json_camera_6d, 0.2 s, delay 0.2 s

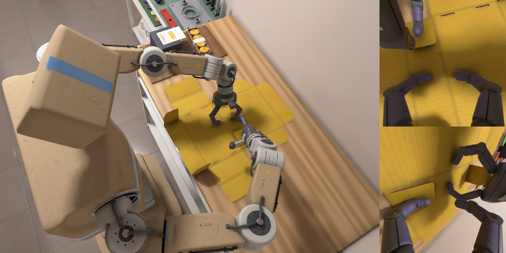R 207 1 1012, -12 -33 94, -29 -89 -35, 44, tips 0 -31 131, 0 30 130. L 152 -17 1060, 10 81 57, -96 24 -18, 43, tips 0 30 130, 0 -29 130. Base. Camera 936, 6 -44 -90
{"right": {"position": [0.207, 0.001, 1.012], "rotation": [-0.949, 0.315, -0.005, -0.293, -0.888, -0.353], "gripper": 0.044, "thumb": [0.000, -0.031, 0.131], "index": [0.000, 0.030, 0.130]}, "left": {"position": [0.152, -0.017, 1.060], "rotation": [0.279, 0.531, -0.800, -0.955, 0.237, -0.176], "gripper": 0.043, "thumb": [0.000, 0.030, 0.130], "index": [0.000, -0.029, 0.130]}, "base": [0.000, 0.000, 0.000]}

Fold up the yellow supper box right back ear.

{"right": {"position": [0.185, 0.054, 0.938], "rotation": [-0.955, 0.291, -0.052, -0.277, -0.943, -0.186], "gripper": 0.044, "thumb": [0.000, -0.031, 0.130], "index": [0.000, 0.030, 0.130]}, "left": {"position": [0.145, -0.017, 1.048], "rotation": [0.282, 0.529, -0.800, -0.955, 0.237, -0.180], "gripper": 0.052, "thumb": [0.000, 0.032, 0.133], "index": [0.000, -0.036, 0.134]}, "base": [0.000, 0.000, 0.000]}
